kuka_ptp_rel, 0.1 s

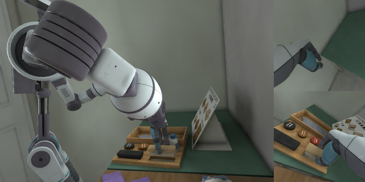R joints 78 83 -107 123 65 -23 1, 435 -328 76, 0 1 -100, 68 73 0, 37, tips 21 29 153, 30 87 154, 6 87 154. L joints 20 43 -7 118 24 -88 39, 610 392 181, 0 0 -100, -95 -31 0, 0, tips 22 -44 153, 25 -72 155, 8 -54 93. Torso joints 559. Base. Camera 72 -1059 475, 36 92 -15, 92 -38 -13

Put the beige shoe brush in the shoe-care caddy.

R: PTP_REL {A1 -0.26, A2 -0.30, A3 -0.03, A4 -0.29, A5 -0.39, A6 0.21, A7 0.33}
R: GRIP(22.3)
L: PTP_REL {A1 0.09, A2 -0.04, A3 -0.08, A4 -0.13, A5 -0.02, A6 0.01, A7 -0.03}
